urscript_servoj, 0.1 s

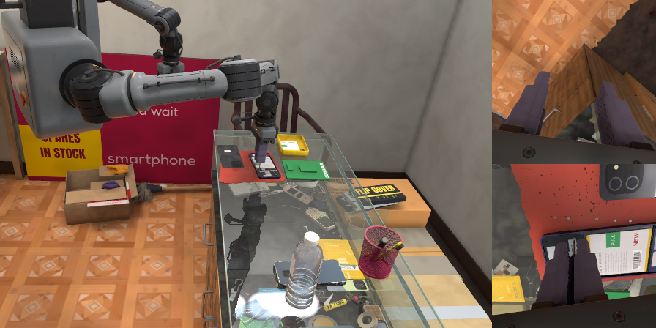R joints 106 36 -116 88 -75 14 157, 547 -257 1019, 0 0 -100, 29 96 0, 9. L joints 122 42 -126 109 -69 18 63, 474 252 1061, 0 -1 -100, 100 0 0, 50. Torso joints 460. Base. Camera -258 -1244 1723, 52 69 -50, 82 -56 9
servoj([1.8523, 0.6353, -2.0178, 1.5314, -1.3044, 0.2365, 2.7440]) # right
rq_move(231) # right
servoj([2.1316, 0.7249, -2.2075, 1.9009, -1.2029, 0.3131, 1.1036]) # left
rq_move(119) # left
set_torso([0.460])
set_base([0.000, 0.000, 0.0000])

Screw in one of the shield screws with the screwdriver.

servoj([1.8492, 0.6357, -2.0186, 1.5326, -1.3014, 0.2324, 2.7481]) # right
rq_move(255) # right
